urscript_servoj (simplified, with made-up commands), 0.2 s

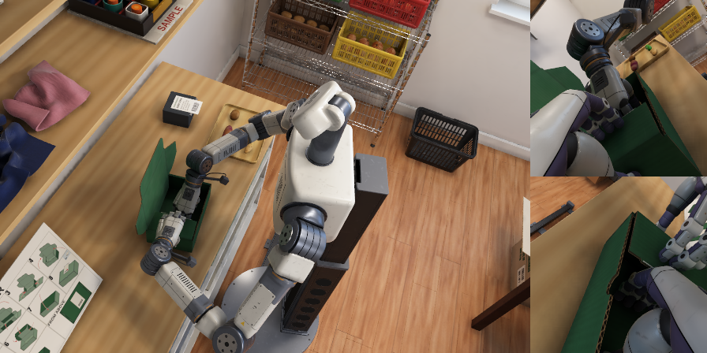R joints 22 35 -49 112 55 -64 -27, 402 -58 867, 1 0 -100, 23 97 0, 64, tips 15 7 125, 21 87 125, 4 86 125, -13 87 121, -27 89 109. L joints 24 35 -40 100 99 -64 -69, 422 43 931, -4 -44 -89, 9 89 -45, 57, tips 15 -10 124, 21 -81 126, 4 -83 126, -12 -78 121, -28 -80 109. Torso joints 795. Base. Camera 275 860 2366, -7 -61 -79, -98 -9 15
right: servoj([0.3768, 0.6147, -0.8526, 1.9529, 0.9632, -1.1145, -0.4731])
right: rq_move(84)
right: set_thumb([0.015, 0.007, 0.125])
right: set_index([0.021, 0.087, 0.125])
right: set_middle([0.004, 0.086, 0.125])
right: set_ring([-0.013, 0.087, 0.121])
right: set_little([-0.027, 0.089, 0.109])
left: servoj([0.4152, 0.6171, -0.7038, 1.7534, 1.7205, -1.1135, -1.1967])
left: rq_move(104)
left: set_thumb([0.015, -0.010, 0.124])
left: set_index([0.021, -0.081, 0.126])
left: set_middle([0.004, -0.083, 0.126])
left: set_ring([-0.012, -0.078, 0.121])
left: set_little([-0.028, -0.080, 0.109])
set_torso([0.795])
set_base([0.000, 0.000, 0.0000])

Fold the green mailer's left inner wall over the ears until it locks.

right: servoj([0.3740, 0.6105, -0.8580, 1.9349, 0.9679, -1.1085, -0.4849])
right: rq_move(90)
right: set_thumb([0.015, 0.012, 0.125])
right: set_middle([0.004, 0.091, 0.126])
left: servoj([0.4743, 0.6294, -0.7739, 1.7799, 1.6310, -1.1066, -1.0955])
left: rq_move(146)
left: set_thumb([0.015, -0.018, 0.124])
left: set_index([0.021, -0.080, 0.126])
left: set_middle([0.004, -0.082, 0.126])
set_torso([0.794])
set_base([0.000, 0.000, 0.0002])
